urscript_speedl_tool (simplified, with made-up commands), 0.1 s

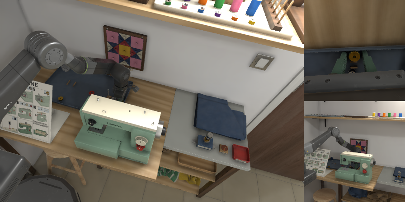R -77 873 703, 0 100 0, -21 0 -98, 36. Base. Camera 892, 9 77 63, 99 -12 0

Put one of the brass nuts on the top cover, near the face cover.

speedl(in_tool([0.000, 0.000, 0.000, 0.00, 0.00, 0.00]), a=5)
rq_move(191)
set_base([0.000, 0.000, 0.00])
